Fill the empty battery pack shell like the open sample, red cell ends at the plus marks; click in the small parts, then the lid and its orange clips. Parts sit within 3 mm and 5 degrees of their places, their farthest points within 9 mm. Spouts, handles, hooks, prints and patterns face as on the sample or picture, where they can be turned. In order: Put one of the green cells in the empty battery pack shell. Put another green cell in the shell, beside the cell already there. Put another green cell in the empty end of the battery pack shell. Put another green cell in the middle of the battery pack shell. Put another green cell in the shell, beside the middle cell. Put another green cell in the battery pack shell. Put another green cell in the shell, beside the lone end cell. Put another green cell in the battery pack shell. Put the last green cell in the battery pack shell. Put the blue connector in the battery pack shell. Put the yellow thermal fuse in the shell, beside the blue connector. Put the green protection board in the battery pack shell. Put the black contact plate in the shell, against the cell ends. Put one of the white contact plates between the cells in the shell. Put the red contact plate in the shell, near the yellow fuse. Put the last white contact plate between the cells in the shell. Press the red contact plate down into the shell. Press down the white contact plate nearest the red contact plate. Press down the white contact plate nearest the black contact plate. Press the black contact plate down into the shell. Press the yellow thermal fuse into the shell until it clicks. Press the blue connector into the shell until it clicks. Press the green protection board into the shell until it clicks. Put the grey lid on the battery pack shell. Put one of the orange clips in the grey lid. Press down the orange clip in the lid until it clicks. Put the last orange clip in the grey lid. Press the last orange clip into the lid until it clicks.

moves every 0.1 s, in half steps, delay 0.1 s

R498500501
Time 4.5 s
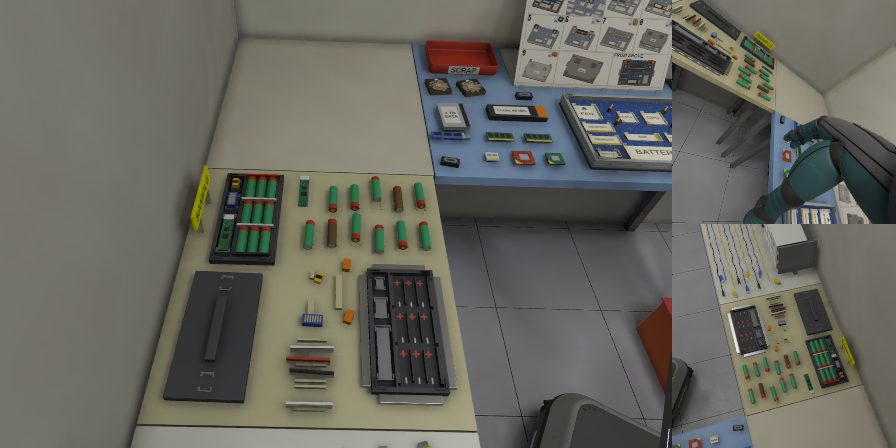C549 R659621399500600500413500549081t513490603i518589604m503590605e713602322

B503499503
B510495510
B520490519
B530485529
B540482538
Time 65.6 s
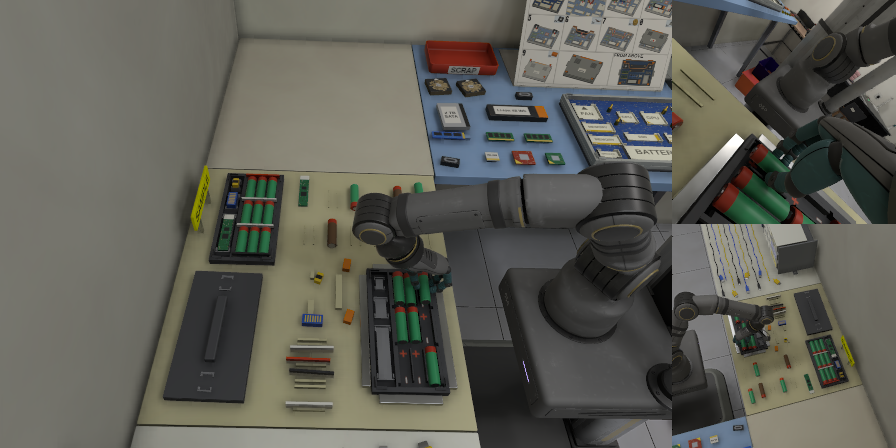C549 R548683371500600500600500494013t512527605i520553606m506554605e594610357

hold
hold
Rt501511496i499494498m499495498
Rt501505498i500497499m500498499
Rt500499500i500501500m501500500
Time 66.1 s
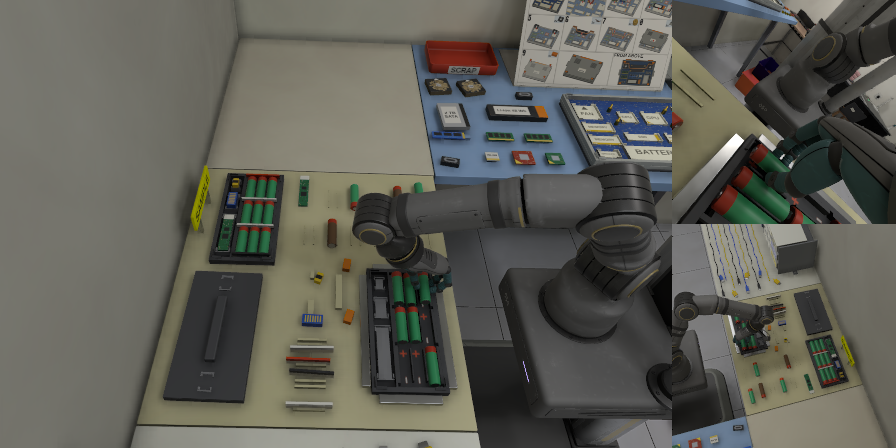C549 R548683371501600500600500494014t512527604i521553606m505554605e594610357

Rm500501500
Rt500498500i500501500m500502500
Rt500497500i500502500m500502500
Rt500496500i500503500m500503500
Rt500494501i500504500m500503500
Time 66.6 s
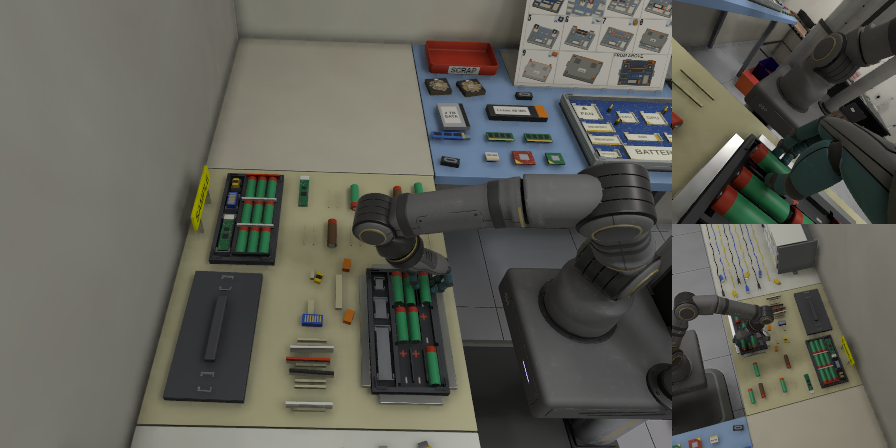C549 R548683371501600500600500494018t512526604i521556606m506557605e594610357

Rt500494501i500503500m500501500
Rt500494501i500501500m500499500
Rt500494501
R498490501t500494500
R498474501
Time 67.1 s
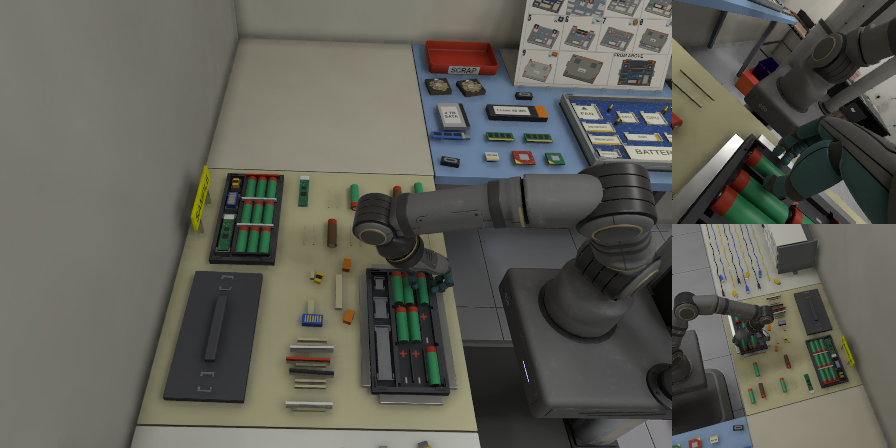C549 R548683371501600500600499494023t512523605i521559606m506558605e594610357

R492458521
R484450554500498500500
R472458593500494500500t501500500
R463474626500492500500t500502500i499499500
R461492639500492500500t500503500
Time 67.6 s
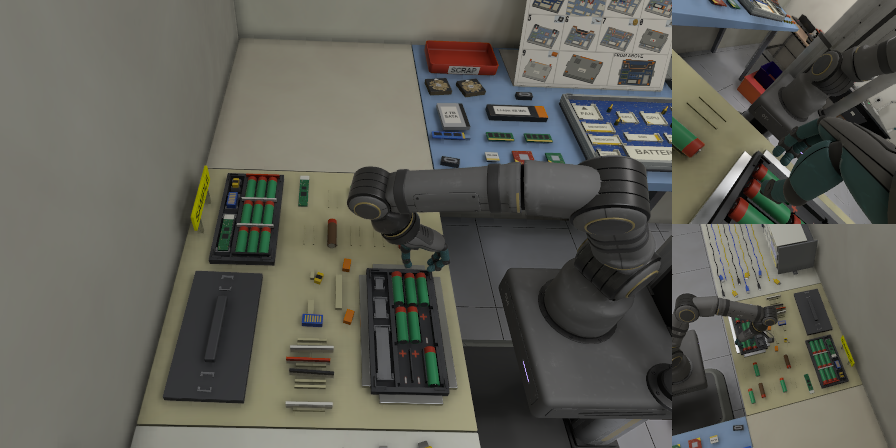C549 R545675380500600500600500496027t512518605i521559606m506557605e593610359

R463506636500492500500t500502500
R472518606500492500500
R482530567
R491530530
hold
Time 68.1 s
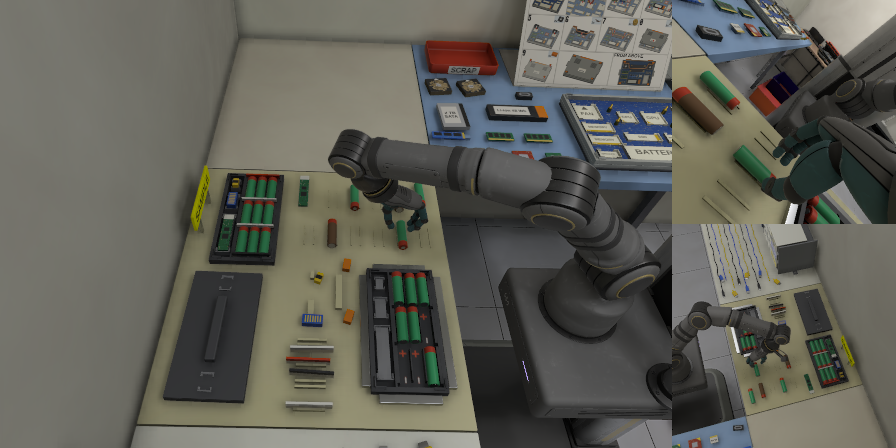C549 R539679402501600500600499501024t513521604i520558606m506557605e582618366

hold
R499502503
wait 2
R500500500
Rm499501500
R507508502500502500500t500497500i500503500m499503500
R516520505500504500500
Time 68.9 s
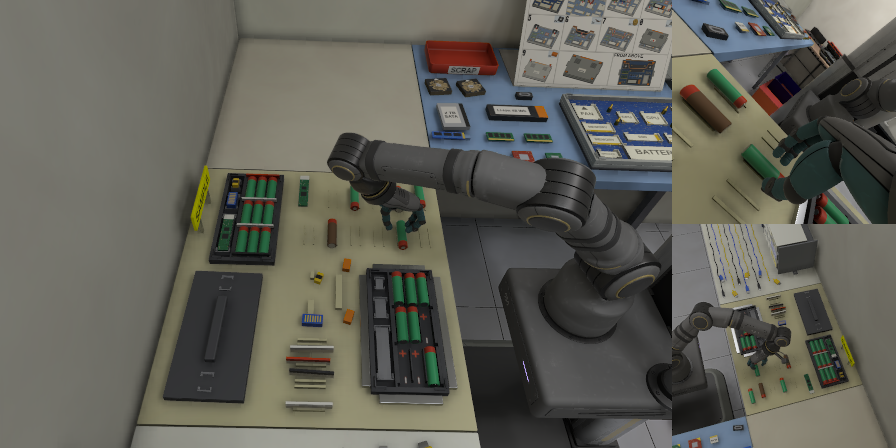C549 R539680403500600500600500501024t513521605i520558606m506557605e581618366

R521530506t500498500
R516536503
R507532502
R503520501
hold
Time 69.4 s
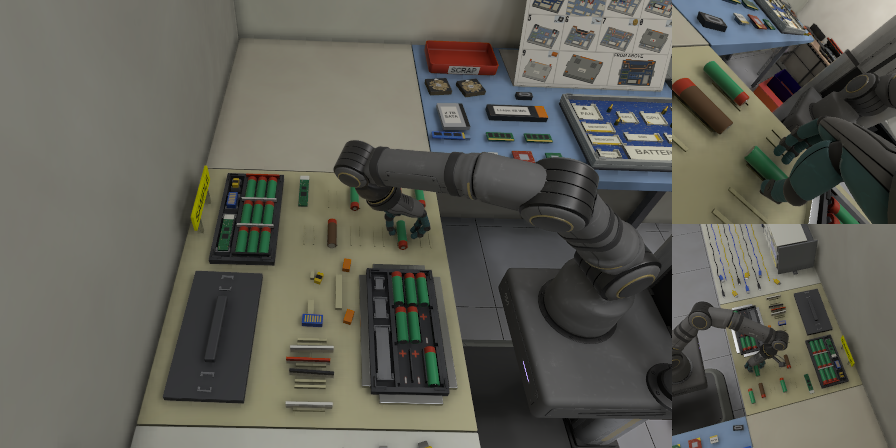C549 R542686403500600500600500499030t512518605i520561606m505560605e582618366

hold
hold
Rt500504500i500495500m500496500
Rt500506500i500493500m500495500
Rm500495500
Rt500505500i500493500m500495500
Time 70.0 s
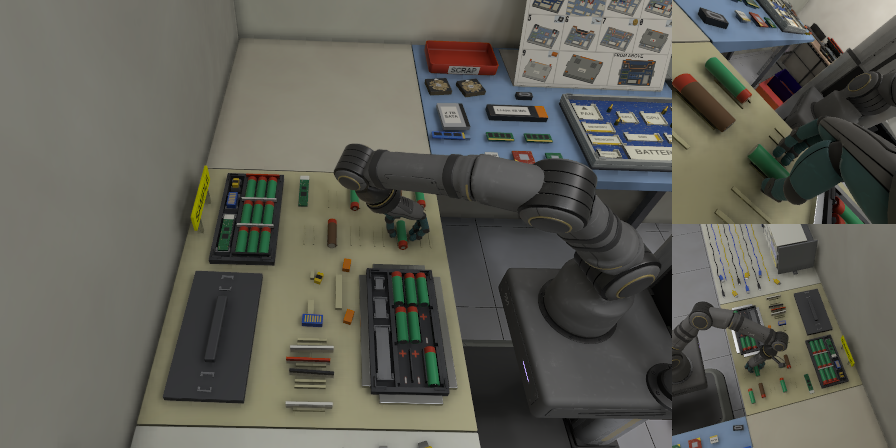C549 R542686404500600500600500499024t512521605i520557606m505557605e582618366

Rt500504500i500493500m500495500
Rt500504500i500493500m500495500
Rt500499500i500499499m500495500
Rt501505499i499495498m500499499
Rt501510497i499494497m500498498
